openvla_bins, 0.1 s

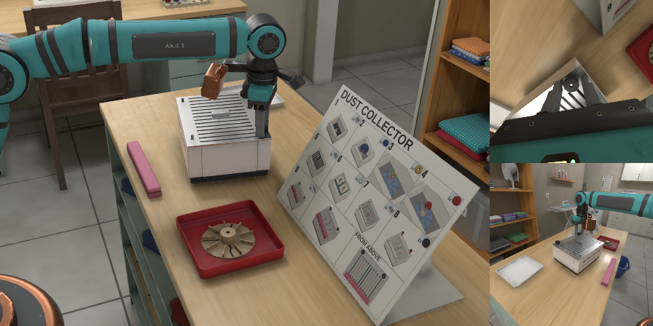R 41 -86 1338, 0 84 54, -23 52 -82, 37. Camera 775, 1 -84 -54

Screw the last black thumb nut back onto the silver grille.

128 128 128 128 128 128 0
